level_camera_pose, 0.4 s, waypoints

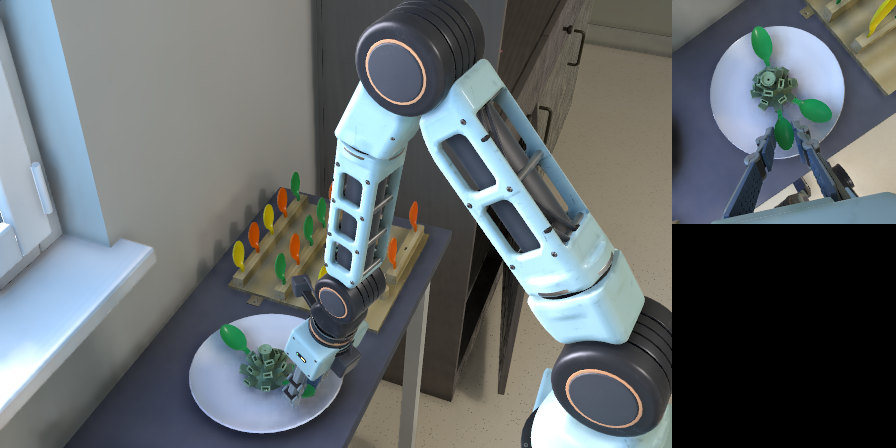R -53 926 768, -24 94 23, 69 0 72, 29. Base. Camera 968, 0 62 78, 100 0 0
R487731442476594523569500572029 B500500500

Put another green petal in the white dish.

R486731442475594524569500572040
